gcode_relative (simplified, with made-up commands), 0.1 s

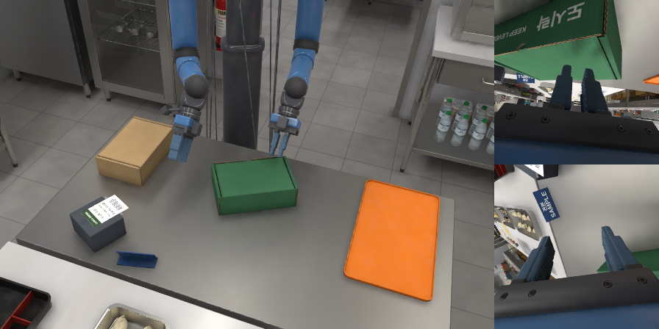R 523 -228 165, 63 -27 -73, -67 27 -69, 68. L 455 86 119, 62 -30 -73, 45 90 1, 18. Base. Camera 1646 -105 1111, -75 6 -66, 5 100 3

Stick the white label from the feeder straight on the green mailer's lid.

T1 G91 G1 X11.8 Y-20.5 Z-2.4 A-0.4 B-0.6 C-4.2 S68.1
T2 G91 G1 X5.8 Y3.6 Z1.9 A0.7 B1.5 C-3.9 S28.0
